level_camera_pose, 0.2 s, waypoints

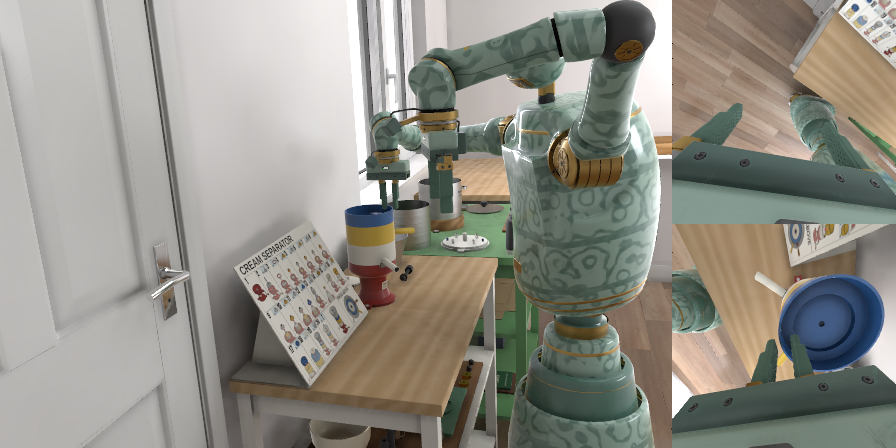R 120 381 1717, 0 100 1, -94 0 35, 20. L 165 238 1092, 0 100 0, 0 0 100, 110. Base. Camera 662, -2 24 97, 100 8 0
R530595679500600501406500535020 L541560523500600500500500600110 B500500500

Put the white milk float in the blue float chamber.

R526589685500600501406500535020 L541559523
